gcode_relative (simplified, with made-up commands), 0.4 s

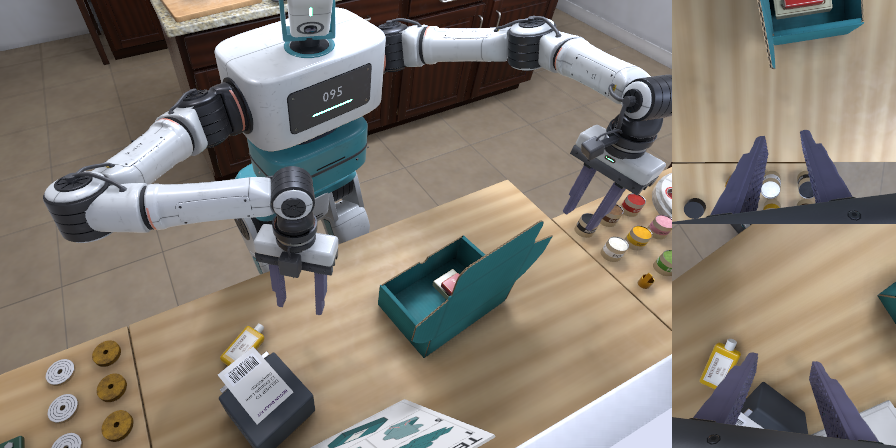R 406 -256 112, 7 -7 -99, 75 66 1, 62. L 599 267 187, 0 0 -100, -100 2 0, 40. Base. Camera 802 -448 826, -54 37 -75, 58 82 -1

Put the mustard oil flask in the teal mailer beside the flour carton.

T1 G91 G1 X-33.0 Y-84.5 Z-2.8 A-0.1 B0.0 C-13.2 S62.4
